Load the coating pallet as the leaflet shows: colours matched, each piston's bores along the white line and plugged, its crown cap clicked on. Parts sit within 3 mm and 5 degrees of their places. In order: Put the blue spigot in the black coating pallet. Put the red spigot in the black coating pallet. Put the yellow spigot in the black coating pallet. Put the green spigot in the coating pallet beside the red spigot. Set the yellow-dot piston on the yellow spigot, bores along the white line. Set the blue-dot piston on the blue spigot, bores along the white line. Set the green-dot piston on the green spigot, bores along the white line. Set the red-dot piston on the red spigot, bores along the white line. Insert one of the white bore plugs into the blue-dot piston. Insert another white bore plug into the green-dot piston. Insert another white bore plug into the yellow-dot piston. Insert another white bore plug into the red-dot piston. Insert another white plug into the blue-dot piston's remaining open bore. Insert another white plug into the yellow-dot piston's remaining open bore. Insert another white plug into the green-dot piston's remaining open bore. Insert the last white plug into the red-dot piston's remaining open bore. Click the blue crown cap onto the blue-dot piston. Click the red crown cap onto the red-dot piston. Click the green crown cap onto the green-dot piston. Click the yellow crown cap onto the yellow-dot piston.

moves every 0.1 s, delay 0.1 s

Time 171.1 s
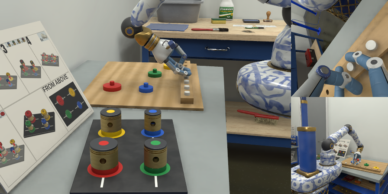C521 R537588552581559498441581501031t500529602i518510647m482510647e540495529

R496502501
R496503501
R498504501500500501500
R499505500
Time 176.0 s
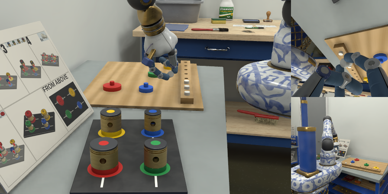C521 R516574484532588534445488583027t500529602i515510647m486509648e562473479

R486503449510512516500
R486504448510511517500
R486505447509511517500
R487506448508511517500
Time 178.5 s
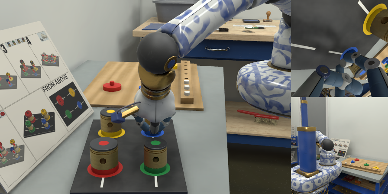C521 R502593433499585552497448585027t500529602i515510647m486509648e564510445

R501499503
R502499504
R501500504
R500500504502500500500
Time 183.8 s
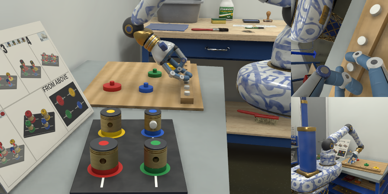C521 R535588536576558470446581521031t500529602i518510647m482511647e541495531

hold
hold
hold
R499500501
R497501502
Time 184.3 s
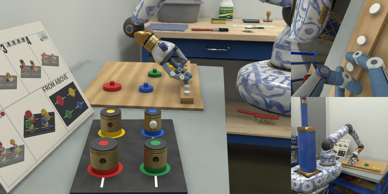C521 R535588536575559470445581522031t500529602i518510647m482511647e541495531

R497501503
R497502504500499500500
R498503503
R498504501
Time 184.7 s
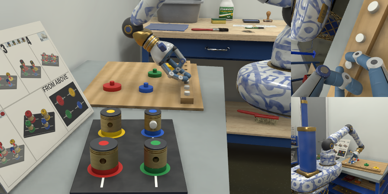C521 R534589537575559471445581521031t500529602i518510647m482511647e540496531

R499505500
R500505500
R500505500
R500505500
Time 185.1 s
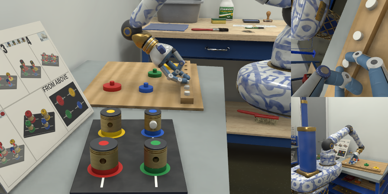C521 R533591537576559471445581521031t500529602i518510647m482511647e539498532

R500504500
hold
hold
Ri496499500m504498500
hold
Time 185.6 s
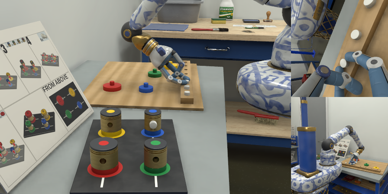C521 R533592537575559471445581521031t500529602i518510647m482510647e539499532

Ri495500500
Ri496499501m504498500
Rm505498500
Ri495498499m506498499
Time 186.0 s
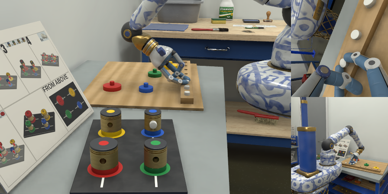C521 R533592537575559471445581521027t500529602i515509647m485508647e539499532

Ri493497498m507498498
Ri492498497m506499497
Ri493499497m505501498
hold
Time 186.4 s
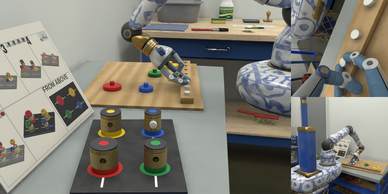C521 R533592537575559471445581521025t500529602i515508648m486507648e539499532

hold
hold
R500499500
R500497500
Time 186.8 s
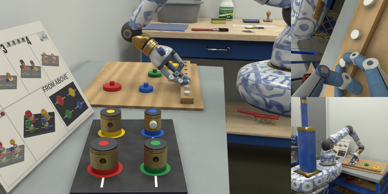C521 R533592537575559471445581521026t500529602i515507648m485508648e539499532

R500495500
R500492500
R500491500e502494496
R500490500e502494496
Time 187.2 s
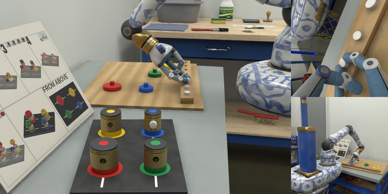C521 R533590537575559471445581521026t500529602i515508648m485508648e540498531

R500488499501501501500e503491495
R498478495507503503500e510476489
R495470488514505507500
R489472477520507510500
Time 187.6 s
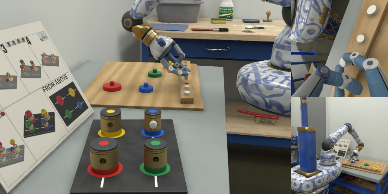C521 R532583536573563473443577528026t500529602i515508648m485509648e542492529

R484479468523510512500
R481486462523511513500
R480490459521512514500
R480493458520512514500
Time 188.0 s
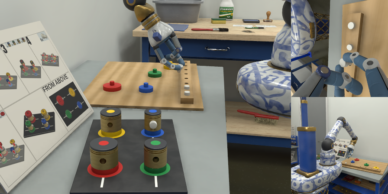C521 R525575523557581487438553558026t500529602i515508648m485509648e550476514

R479495458519512514500
R479497456518512515500
R478497455517512516500
R478498455515512516500
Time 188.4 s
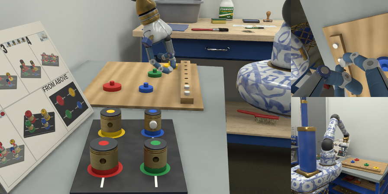C521 R516574505538593502442521579026t500529602i515508648m485509648e558470500

R478499455515513516500
R477500454514513517500
R477501454513513517500
R477501453512512517500
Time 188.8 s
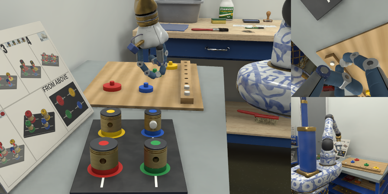C521 R506574486517597517457492590026t500529602i515508648m485509648e563469486

R477502453511512518500
R477502453511512518500
R476503453510512519500
R476504453509511519500
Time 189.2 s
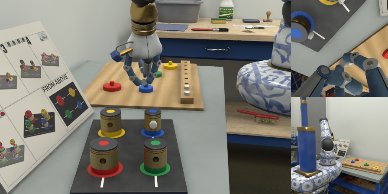C521 R496574466498595532479469593026t500529602i515508648m485509648e565476470

R476506453508510519500
R475507453508510519500
R475508453507510519500
R477510456506509519500
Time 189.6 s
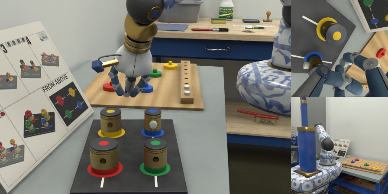C521 R485576447480588544503456590026t500529602i515508648m485509648e567490454

R479512461505508517500
R485515472504506513500
R490515483503504509500
R494510493
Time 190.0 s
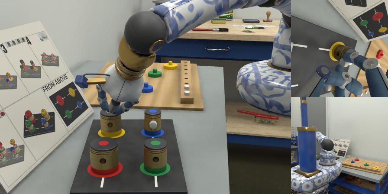C521 R478581432468579552522453585026t500529602i515508648m485509648e563512445

R497504499500500502500
hold
hold
R500504501499500500500
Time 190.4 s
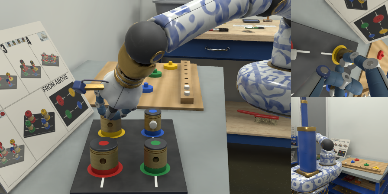C521 R476583431466577553524453585026t500529602i515508648m485509648e562517444

R500510501497501500500
R500515502497501500500
R500518502498501500500
R500516501
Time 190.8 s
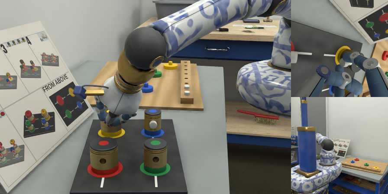C521 R476588431466579551525455586026t500529602i515508648m485509648e562517444

R500513500
R500507500
hold
hold
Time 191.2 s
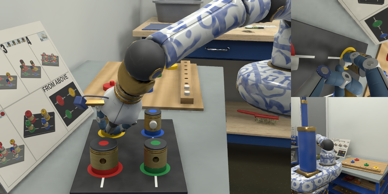C521 R476592431466579551526456586026t500529602i515508648m485509648e562520444

hold
R500500502
R500500504501499500500
R500500505502499500500
R500501504503500500500
R500501504504500500500
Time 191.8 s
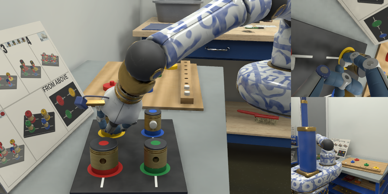C521 R476592433466579551525455586026t500529602i514508648m485509648e562520444

R500501504504500500500
R501500504503500500500
R500500505503500500500
R500500505
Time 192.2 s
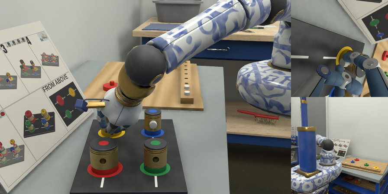C521 R476593434466576555525450583026t500529602i514508648m485509648e562522444

R500500505
hold
R500500502
hold
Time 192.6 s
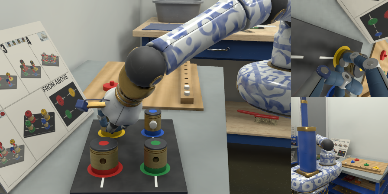C521 R476593436466575557525449582026t500529602i514508648m485509648e562521444

hold
Ri504502500m498501500
Rm496502500
hold
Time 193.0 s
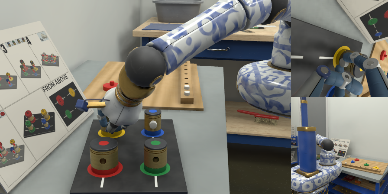C521 R476593436466575557525449582027t500529602i515508648m485509648e562521444

Ri503502500
Ri501501499m500500499
Ri500501499
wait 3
R502488500
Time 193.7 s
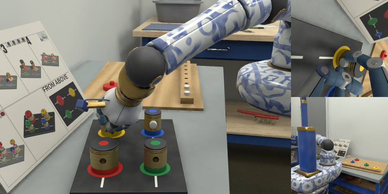C521 R476593436466575557525449582031t500529602i518510647m482510647e562521444

R503475500
R503461501497499496500
R502452502495497491500
R503446507492494487500
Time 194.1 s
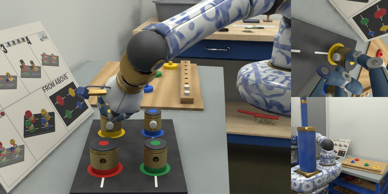C521 R477584436467577555523450583031t500529602i518511647m482510647e564514444

R506445512490493484500
R511451520488491482500
R515460527486490480500
R520470534485489480500
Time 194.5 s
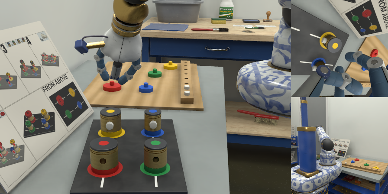C521 R480563441479589541504459591031t500529602i518511647m482510647e563494454

R523478538484489480500
R525486542483489481500
R526491543483489482500
R527496545483489483500
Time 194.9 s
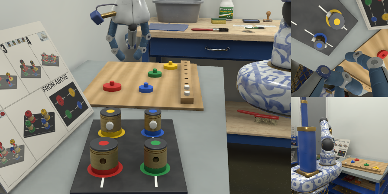C521 R490553455500598518480482596031t500529602i518511647m482510647e565475472

R528500546482489484500
R528504546482489485500
R528506546482489486500
R529509547482490487500
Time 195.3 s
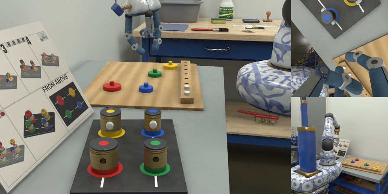C521 R502552473520598495463512592031t500529602i518511647m482510647e566466489

R529512547481490488500e492501529
R529515547481491488500
R528519546481491489500
R528523546481492490500
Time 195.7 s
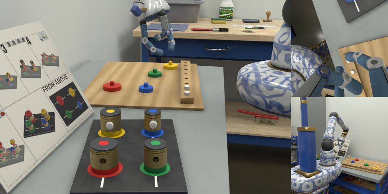C521 R514557492538589475455542579031t500529602i518511647m482510647e563465501

R527527544482493491500
R526532542482493492500
R524537538483493493500
R520542531484494494500
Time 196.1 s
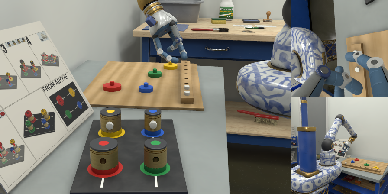C521 R526567510552574457454566559031t500529602i518511647m482510647e555472515

R514543523487496495500
R508538514491497496500
R504529506494498498500
R502516501
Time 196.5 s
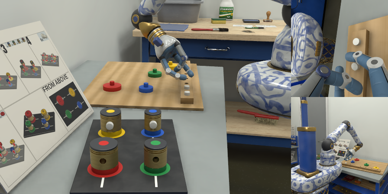C521 R532584520560560448456580542031t500529602i518511647m482510647e544487526

hold
hold
R500500500500500500500
hold
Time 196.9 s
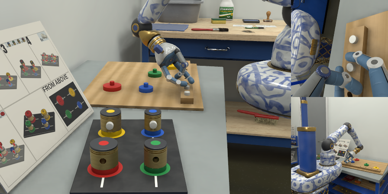C521 R533588520561559447456581539031t500529602i518511647m482510647e542491528

hold
hold
R499500502
R498501504
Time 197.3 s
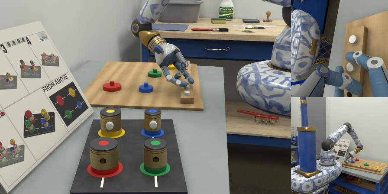C521 R533588520561559447456581539031t500529602i518511647m482510647e542491528

R498501505
R498502504
R499503503
R500504501
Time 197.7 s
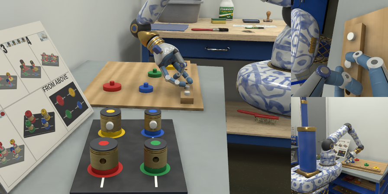C521 R532589522561559446456581539031t500529602i518511647m482510647e542492529

R500505500
R500505500
R500505500
R500505500
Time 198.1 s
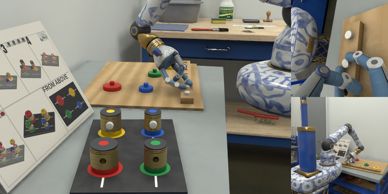C521 R532591522561559447456581539031t500529602i518511647m482510647e541494529

hold
R500501500500500501500
hold
Ri500501501
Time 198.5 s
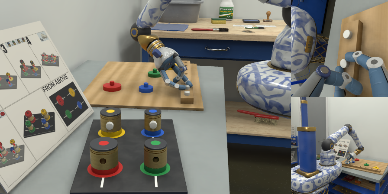C521 R532592522561559447456581539031t500529602i518510646m482510647e541495529

Ri496499501m505498500
Ri495500501m504499501
Rm505498500
Ri494500500m504498499
Ri493499498m506497497
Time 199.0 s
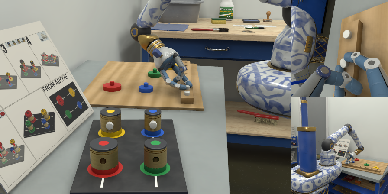C521 R532592522560559447456581539027t500529602i516509648m485509648e541494529

Ri492498497m506497497
Rm507498497
Rm508499497
Rm508500497
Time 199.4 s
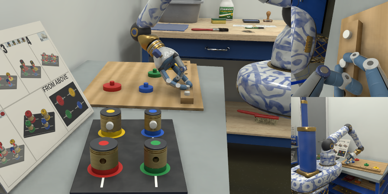C521 R532592522560559447456581539026t500529602i515508648m485507647e541494529

Rm509501497
hold
hold
R500499500
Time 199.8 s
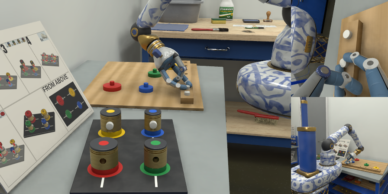C521 R532592522560559447456581539026t500529602i515508648m486508647e541494529

hold
R500497500
R500494500
R500492500
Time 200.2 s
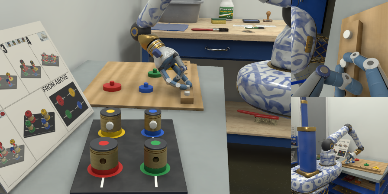C521 R532592522560559447456581539026t500529602i515508648m486508647e541494529

R500491500
R500490500
R500488499501500500500
R499480494508501501500
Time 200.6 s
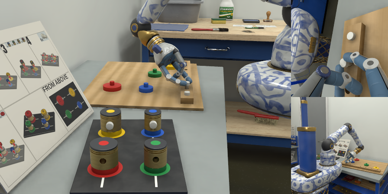C521 R532588522560559447456581539026t500529602i515508648m486509647e542492529

R498472487516503503500
R496475475523505505500
R494483466527506506500
R492490459527507507500
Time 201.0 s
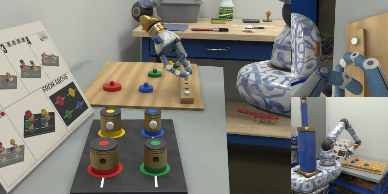C521 R531579517556571457455569556026t500529602i515508648m486509647e549479519

R492494457526507508500
R491497455525507509500e524483453
R491499454525508509500
R490500452524508510500
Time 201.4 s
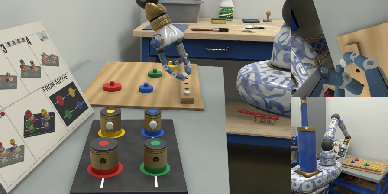C521 R527577500544588483456537582026t500529602i515508648m486509647e560468500

R490500452522508510500
R491501450521508511500
R490502449520508512500
R490502449519507512500
